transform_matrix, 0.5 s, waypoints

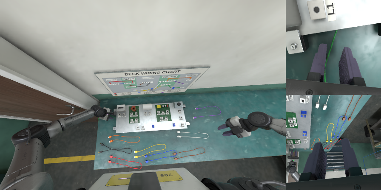R 193 -484 290, -21 45 -87, -90 -43 0, 28. L 365 269 40, -10 -31 -94, -95 32 0, 24. Base. Head -4 69. Camera 216 -4 901, 36 -2 -93, -6 -100 0
right matrix: 0.371 -0.904 -0.212 0.193 -0.783 -0.428 0.452 -0.484 -0.499 -0.002 -0.866 0.290; gripper: 0.028
left matrix: -0.302 -0.948 -0.104 0.365 -0.895 0.319 -0.312 0.269 0.329 -0.001 -0.944 0.040; gripper: 0.024
base: 0.000 0.000 0.000
head: -0.063 1.201

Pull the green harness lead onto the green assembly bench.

right matrix: 0.371 -0.904 -0.212 0.193 -0.783 -0.427 0.452 -0.484 -0.500 -0.002 -0.866 0.290
left matrix: -0.347 -0.930 -0.122 0.371 -0.876 0.368 -0.312 0.270 0.335 -0.001 -0.942 0.016
